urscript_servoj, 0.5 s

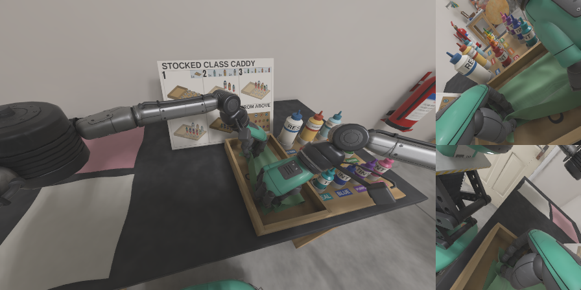R joints 101 88 -95 135 115 -62 -56, 330 -190 33, 0 -1 -100, -9 100 -1, 5, tips 15 37 123, 21 56 125, 4 58 125, -13 53 122, -27 55 109. L joints 101 4 -93 74 100 -52 -20, 499 -185 34, 0 2 -100, -8 100 2, 5, tips 16 -38 123, 21 -57 125, 4 -59 125, -13 -55 122, -28 -57 109. Torso joints 174. Base. Head -9 31. Camera 182 -14 400, 71 -13 -69, -15 -99 3
servoj([1.7550, 1.5331, -1.6620, 2.3595, 1.9993, -1.0804, -0.9818]) # right
rq_move(242) # right
set_thumb([0.015, 0.037, 0.123]) # right
set_index([0.021, 0.056, 0.125]) # right
set_middle([0.004, 0.058, 0.125]) # right
set_ring([-0.013, 0.053, 0.122]) # right
set_little([-0.027, 0.055, 0.109]) # right
servoj([1.7551, 0.0712, -1.6255, 1.2882, 1.7538, -0.9122, -0.3429]) # left
rq_move(242) # left
set_thumb([0.016, -0.038, 0.123]) # left
set_index([0.021, -0.057, 0.125]) # left
set_middle([0.004, -0.059, 0.125]) # left
set_ring([-0.013, -0.055, 0.122]) # left
set_little([-0.028, -0.057, 0.109]) # left
set_torso([0.174])
set_base([0.000, 0.000, 0.0000])
set_head([-0.1516, 0.5493])

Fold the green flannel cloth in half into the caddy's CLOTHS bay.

servoj([1.7542, 1.5323, -1.6630, 2.3582, 1.9989, -1.0795, -0.9832]) # right
rq_move(255) # right
set_thumb([0.016, 0.050, 0.119]) # right
set_index([0.021, 0.049, 0.122]) # right
set_middle([0.004, 0.054, 0.124]) # right
set_little([-0.027, 0.054, 0.109]) # right
servoj([1.7547, 0.0706, -1.6253, 1.2865, 1.7543, -0.9125, -0.3441]) # left
rq_move(255) # left
set_thumb([0.015, -0.042, 0.124]) # left
set_index([0.021, -0.051, 0.125]) # left
set_middle([0.004, -0.053, 0.125]) # left
set_ring([-0.013, -0.048, 0.122]) # left
set_little([-0.028, -0.050, 0.109]) # left
set_base([0.000, 0.000, 0.0001])
